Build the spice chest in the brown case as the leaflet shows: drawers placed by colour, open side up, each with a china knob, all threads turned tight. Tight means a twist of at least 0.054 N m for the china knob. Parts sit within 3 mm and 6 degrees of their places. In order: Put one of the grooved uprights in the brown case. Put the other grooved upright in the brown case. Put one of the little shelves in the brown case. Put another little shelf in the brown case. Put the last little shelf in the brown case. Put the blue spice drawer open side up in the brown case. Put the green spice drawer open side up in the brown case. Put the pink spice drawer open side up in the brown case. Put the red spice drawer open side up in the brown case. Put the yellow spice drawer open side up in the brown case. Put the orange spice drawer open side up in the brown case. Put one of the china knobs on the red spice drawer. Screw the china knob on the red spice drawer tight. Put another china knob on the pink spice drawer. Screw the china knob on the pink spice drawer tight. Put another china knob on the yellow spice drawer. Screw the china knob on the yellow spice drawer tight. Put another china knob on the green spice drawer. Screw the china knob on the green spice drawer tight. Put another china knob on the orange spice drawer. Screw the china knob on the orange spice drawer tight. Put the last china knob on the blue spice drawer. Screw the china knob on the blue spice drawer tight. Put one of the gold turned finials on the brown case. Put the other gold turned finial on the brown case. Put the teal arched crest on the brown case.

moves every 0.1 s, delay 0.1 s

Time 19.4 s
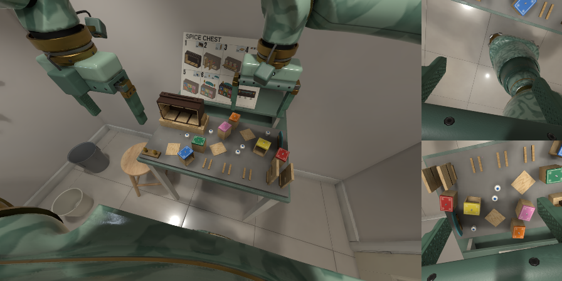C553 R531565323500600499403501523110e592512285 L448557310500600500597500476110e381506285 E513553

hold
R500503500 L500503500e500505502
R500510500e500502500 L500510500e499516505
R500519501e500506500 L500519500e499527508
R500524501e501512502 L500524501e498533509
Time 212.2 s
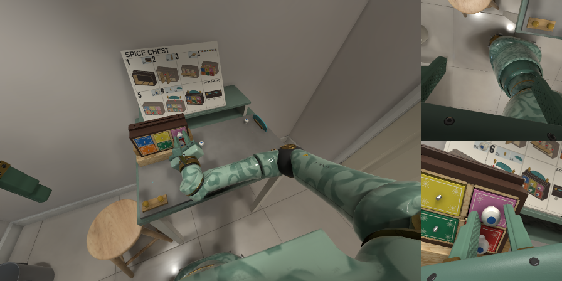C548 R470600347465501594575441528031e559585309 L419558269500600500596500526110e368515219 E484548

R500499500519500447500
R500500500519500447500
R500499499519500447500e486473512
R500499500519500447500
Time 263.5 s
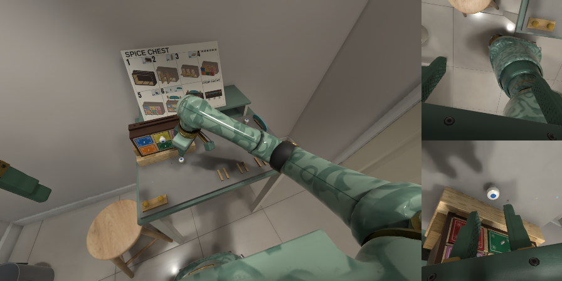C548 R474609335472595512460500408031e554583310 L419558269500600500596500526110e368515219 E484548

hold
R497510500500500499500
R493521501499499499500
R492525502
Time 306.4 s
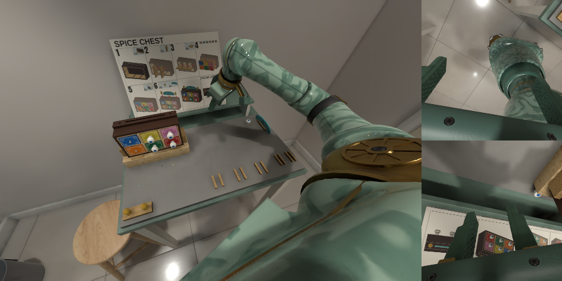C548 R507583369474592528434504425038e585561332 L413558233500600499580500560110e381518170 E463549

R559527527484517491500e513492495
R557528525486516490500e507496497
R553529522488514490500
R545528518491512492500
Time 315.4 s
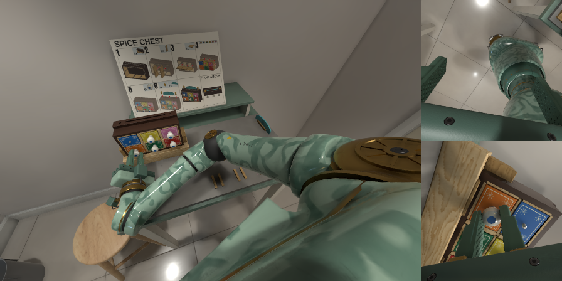C548 R433602327469505595438424484021e506579317 L413558233500600499580500560110e381518170 E463549

R500500502486502543500
R501500502483503551500
R501500502483503552500
R500500502483503552500e508515493
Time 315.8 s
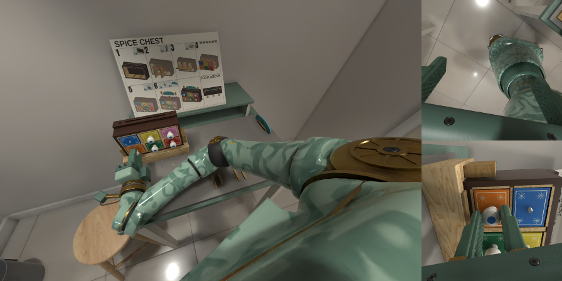C548 R433602327469505595482402499022e509584315 L413558233500600499580500560110e381518170 E463549

R500500501483503553500
R500500501483503553500
R501500502483503553500
R501499501483502552500
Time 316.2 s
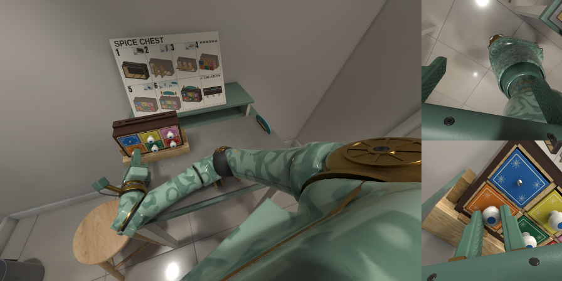C548 R433602327469505595563426524022e513591310 L413558233500600499580500560110e382518170 E463549

R500499501484502552500e507512490
R500499501484503552500
R500499501483504552500
R501499501483504552500
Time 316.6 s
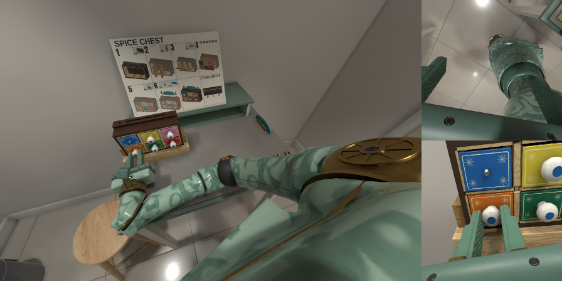C548 R433602327468506595595498532022e516597306 L413558233500600499580500560110e382518170 E463549

R501500501484504552500e505510486
R501500501483503553506
R501500501483503552500
R500500501483503552500
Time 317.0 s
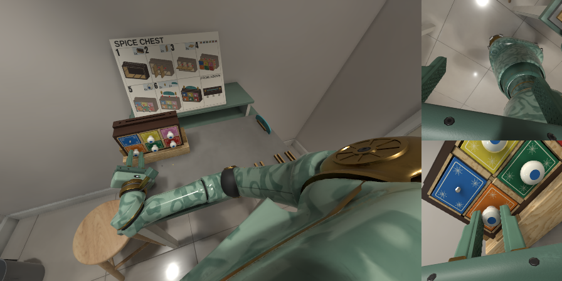C548 R433601327468505595568571519022e519602299 L413558233500600499580500560110e382518170 E463549

R500500501483503552500e503509483
R500499500483503552500
R500500500484503548500
R501500500489502530500
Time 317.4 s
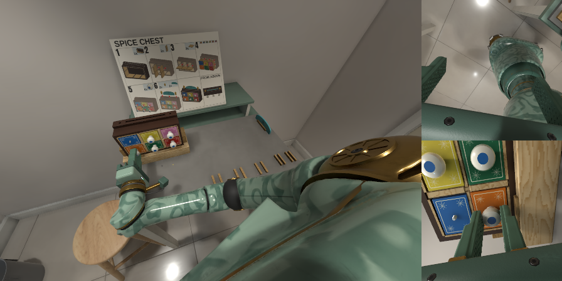C548 R433601327469504595500600495023e520606292 L413558233500600499580500560110e381518170 E463549

R501500500496500511510
R500500500499500502509
hold
R500499500
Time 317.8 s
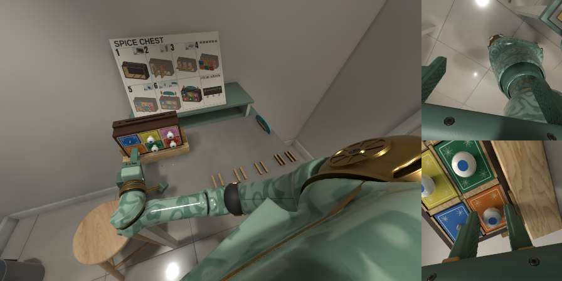C548 R433601327469505595481597489032e521607288 L413558233500600499580500560110e381518170 E463549

hold
hold
hold
R500500499507499478500e499496511
R501500498514497457500
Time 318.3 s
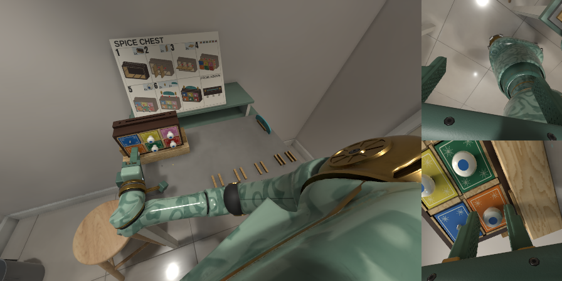C548 R433601327469505595484598489032e521607288 L413558233500600499580500560110e382518170 E463549

R501500499517497448500
R500500500517498448500
R500499500517498448500e494489518
R500499500516498448500
